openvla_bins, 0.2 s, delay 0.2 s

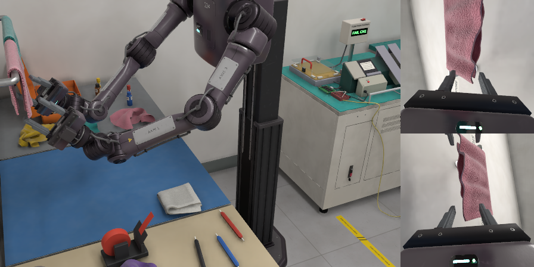R -510 -135 1305, -41 -22 -88, 64 -76 -11, 56. L -431 -58 1160, -65 -46 -61, -64 76 10, 55. Base. Camera 1744, -1 -86 -50

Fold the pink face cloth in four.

129 122 126 128 128 128 110 128 123 125 128 128 128 109 128 128 128
